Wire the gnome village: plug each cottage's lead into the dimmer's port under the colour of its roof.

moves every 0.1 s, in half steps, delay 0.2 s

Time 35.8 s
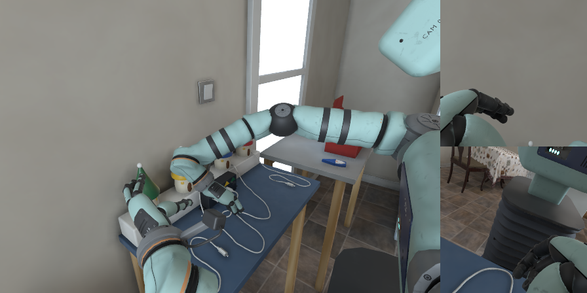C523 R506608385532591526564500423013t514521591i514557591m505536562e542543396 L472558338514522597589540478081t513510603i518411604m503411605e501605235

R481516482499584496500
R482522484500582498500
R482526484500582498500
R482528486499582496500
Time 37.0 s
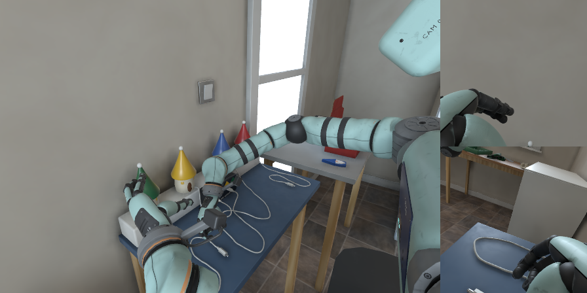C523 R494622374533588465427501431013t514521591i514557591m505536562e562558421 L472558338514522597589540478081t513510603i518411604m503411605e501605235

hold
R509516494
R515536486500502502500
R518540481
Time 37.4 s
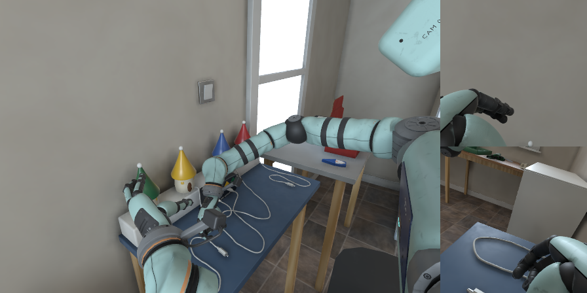C523 R495623373533588465427501431013t514521591i514557591m505536562e562559421 L472558338514522597589540478081t513510603i518411604m503411605e501605235

R518538481
R513530487
R512522489
R507512494
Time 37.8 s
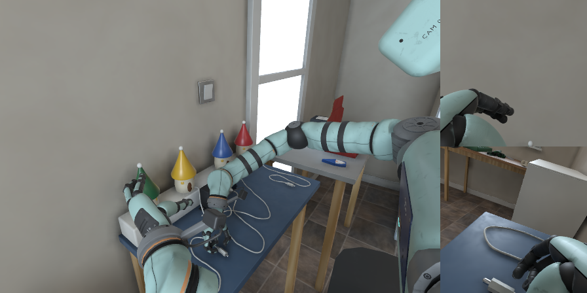C523 R498632370532588465427500432013t514521591i514557591m505536562e563564421 L472558338514522597589540478081t513510603i518411604m503411605e501605235

hold
R504500499
hold
R504500499498500500500
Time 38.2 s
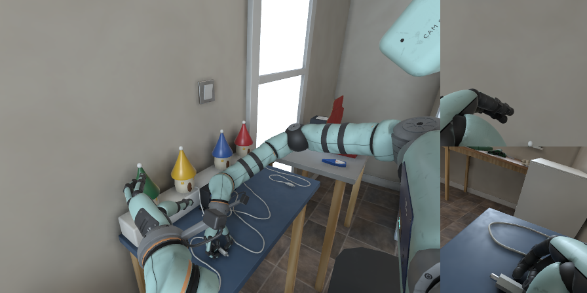C523 R498634369532588465427500432013t515521590i514557591m505536562e563565421 L473558338514522597589540478081t513510603i518411604m503411605e501605235

Rm500500501
hold
Rt500503500i500497500
Rt500505500i500495500
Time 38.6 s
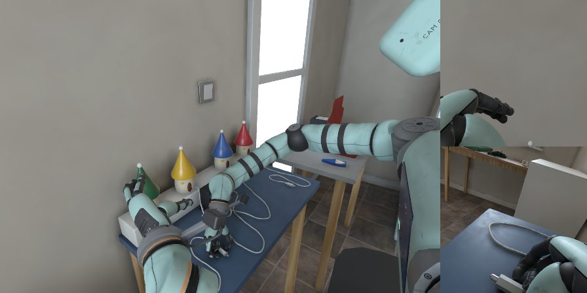C523 R498634369532588465427500432013t515521590i514557591m505536562e563565421 L472558338514522597589540478081t513510603i518411604m503411605e501605235

hold
Ri501495500
Ri501495500
hold
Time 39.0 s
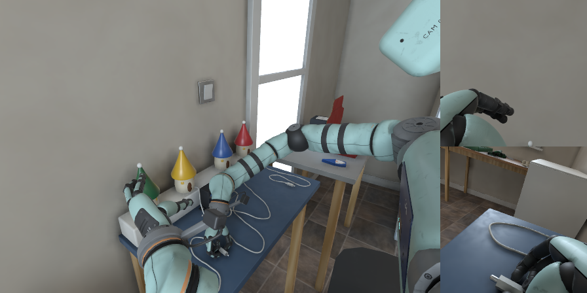C523 R498634369532588465427500432006t515525590i515553591m505536563e563565421 L473558338514522597589540478081t513510603i518411604m503411605e501605235

Rt499497500i500495500
Ri500497500
Rt500501499i500499499m500500499
Rt500504499i501498498m500500498
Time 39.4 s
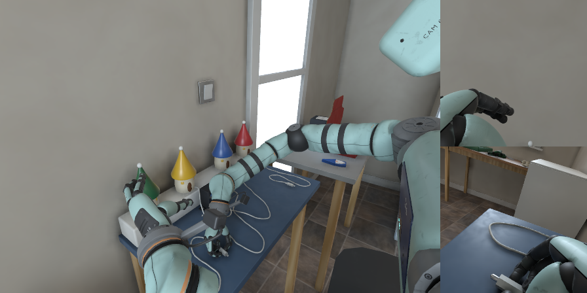C523 R498634369532588465427499432005t515524590i515548592m505536563e563566421 L472558338514522597589540478081t513510603i518411604m503411605e501605235

R502496502500498500500t500507498i501496497m500500497
R502484502500494500500m500500497
R502472500502484500500t500504499i500496499m500500497
R502462500502468500500t500502500i500497500m500500497
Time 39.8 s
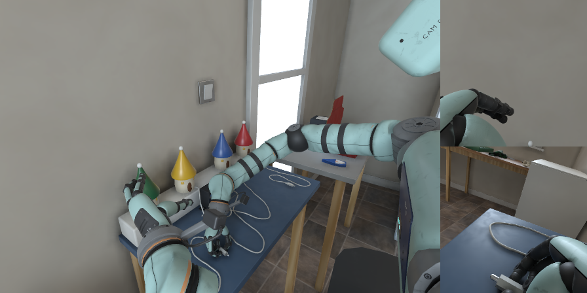C523 R498633369533588465428500431002t515527589i516547590m505536560e563565421 L472558338514522597589540478081t513510603i518411604m503411605e501605235

R505458503502452500500t500501501i500498500
R515456511504436499500t500501500m500500497
R525454521504424499500t501502499i501497498
R534452533504418499500t501503499i501496498
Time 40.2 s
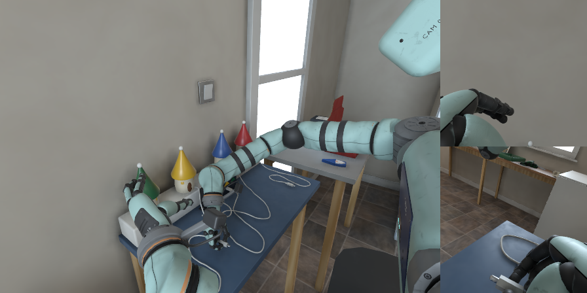C523 R500625371543588481457501410003t515527590i515547592m505537557e556560415 L472558338514522597589540478081t513510603i518411604m503411605e501605235

R544454541504418499500t501504498i501496497m500501498
R552458548504418499500i501495497
R557462553506418499500t500505498m500501498
R558470555506418499500
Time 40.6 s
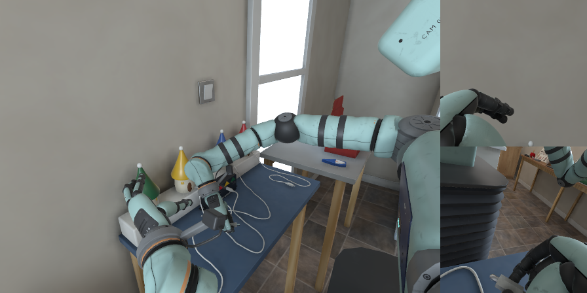C523 R507617379545589507509503400002t515527590i516547591m505537555e550553409 L472558338514522597589540478081t513510603i518411604m503411605e501605235

R558478555506418499500t500506498i501494497
R554486555504418499500m500500499
R550496558504418499500
R545506570504418501500
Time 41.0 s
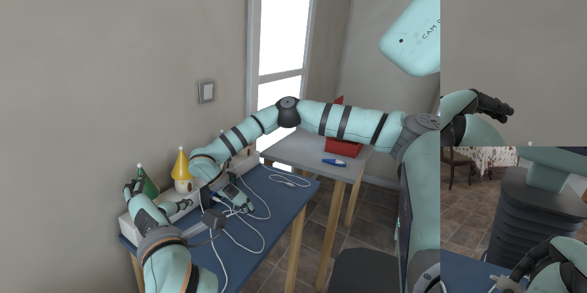C523 R518612392531589535565507425002t515527590i516547591m505538553e550541408 L472558338514522597589540478081t513510603i518411604m503411605e501605235

R540514585502418502500
R534520595500418502500
R526524597501418504500
R515526593501418504500
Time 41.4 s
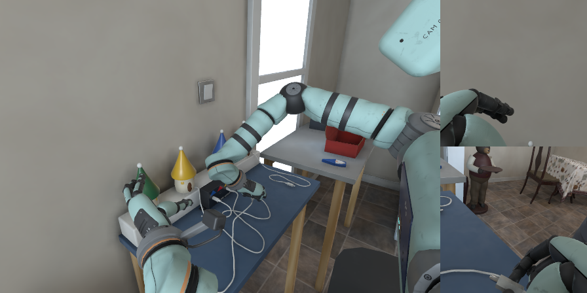C523 R527615412499588547598509484002t515528590i516547591m505538553e556530413 L472558338514522597589540478081t513510603i518411604m503411605e501605235

R505528587501418504500
R494526571501420504500
R483522553501424504500e536508533
R476518540501432504500e536512533
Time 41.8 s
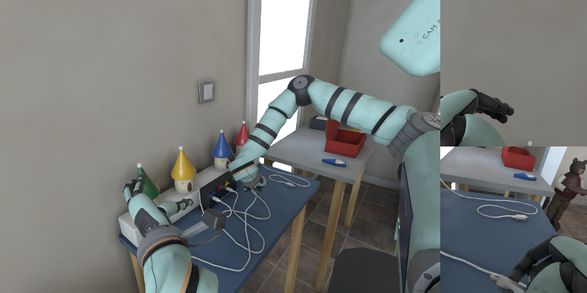C523 R526621431470588537589512544002t515528590i516547591m505538553e563527419 L472558338514522597589540478081t513510603i518411604m503411605e501605235

R478514530499446504500
R489506515498470502500
R498500502500490502500
Rt501505499i500495498
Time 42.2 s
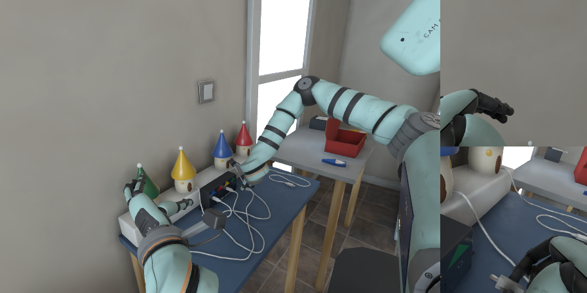C523 R521625437457588522566513574002t515528590i516547591m505538553e569528424 L473558338514522597589540478081t513510603i518411604m503411605e501605235

R502498500t501503500i500497499
Rt501502500m500500502
hold
Rm500499503
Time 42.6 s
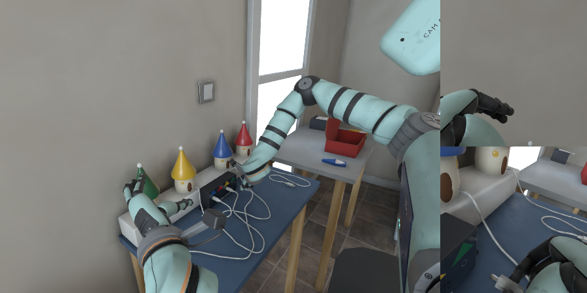C523 R521625437456587522565513575002t515527590i515547592m505538553e569528424 L472558338514522597589540478081t513510603i518411604m503411605e501605235

hold
hold
R497498505498498498500
R489498513495496497500
R482498519495494495500
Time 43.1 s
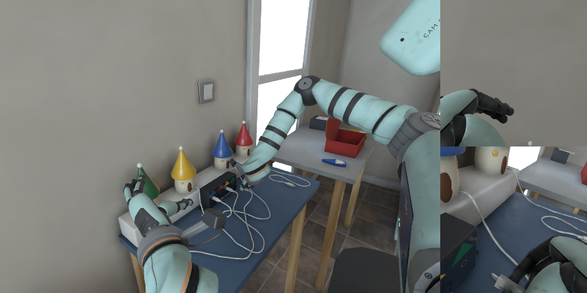C523 R521625437456587522565514575002t516527591i516547592m505537556e569529425 L472558338514522597589540478081t513510603i518411604m503411605e501605235

R480498521492492494500
R483498516
R490496510
R494496508500498500500
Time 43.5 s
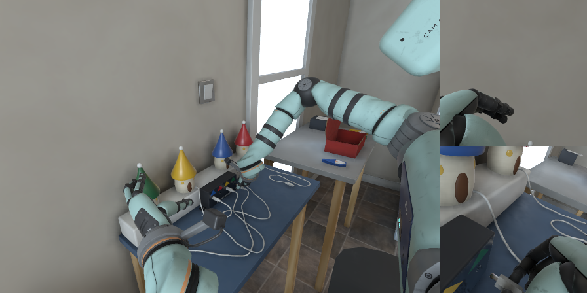C523 R517625441459590516562514577002t516527591i516547592m505537556e569530425 L472558338514522597589540478081t513510603i518411604m503411605e501605235

R494496508
hold
R498498500
Rt500504499
